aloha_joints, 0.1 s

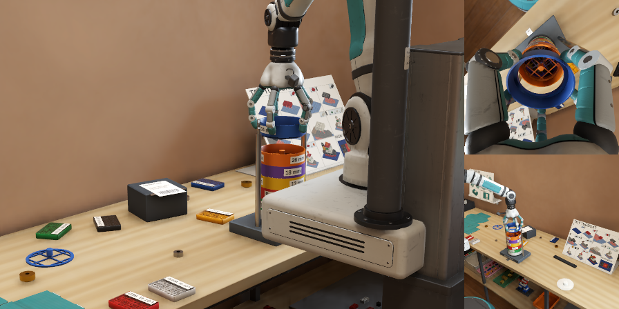R joints 30 12 110 0 58 -29, 473 -236 265, 0 0 -100, 100 -2 0, 106, tips 0 -62 146, 57 -18 147, 35 48 146, -36 50 147, -60 -19 147. Torso joints 653. Base. Camera -637 1180 646, 65 -72 -25, -74 -67 0
[0.518, 0.209, 1.920, -0.003, 1.014, -0.501, 0.67, 0.000, -0.062, 0.146, 0.057, -0.018, 0.147, 0.035, 0.048, 0.146, -0.036, 0.050, 0.147, -0.060, -0.019, 0.147, 0.653, 0.000, 0.000, 0.000]

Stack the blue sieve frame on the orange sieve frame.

[0.519, 0.240, 1.945, -0.003, 0.957, -0.501, 0.58, 0.000, -0.053, 0.146, 0.041, -0.011, 0.145, 0.025, 0.034, 0.145, -0.025, 0.036, 0.145, -0.043, -0.013, 0.146, 0.653, 0.000, 0.000, 0.000]
